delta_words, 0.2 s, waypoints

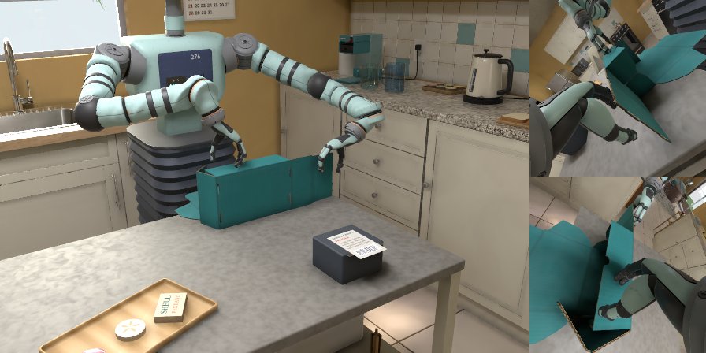R -121 431 1316, -23 97 0, 97 23 3, 52, tips 13 7 105, 18 71 106, 3 72 105. L 180 496 1411, -22 97 -10, 82 24 52, 54, tips 12 -6 105, 18 -73 106, 4 -72 106. Base. Camera 605, -1 34 94, 100 3 0

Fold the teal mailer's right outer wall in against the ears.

R down 10 near 2 tipleft 2 open 14t500500500i500518498m500512501 L left 20 away 21 tipaway 0 close 1t500499500i500500500m500500500 B500500500
